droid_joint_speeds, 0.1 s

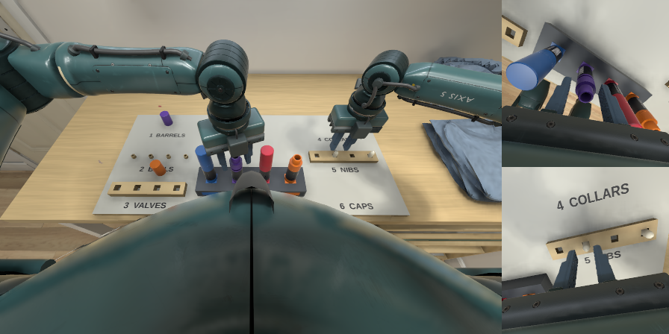R joints 82 55 -91 108 -97 84 -127, 436 -244 70, 0 0 -100, 0 -100 0, 26. L joints 87 24 -89 118 87 -91 113, 344 34 126, 1 -1 -100, 34 -94 1, 44. Torso joints 368. Base. Head 0 57. Camera 99 0 482, 54 0 -84, 0 -100 0

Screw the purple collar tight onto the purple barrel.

[-0.18, -0.04, -0.09, -0.07, -0.17, -0.20, 0.00, 0.76, -0.20, 0.00, -0.15, -0.04, -0.25, 0.12, 2.01, 0.60, 0.101, 0.000, 0.000, 0.00, 0.00, 0.00]
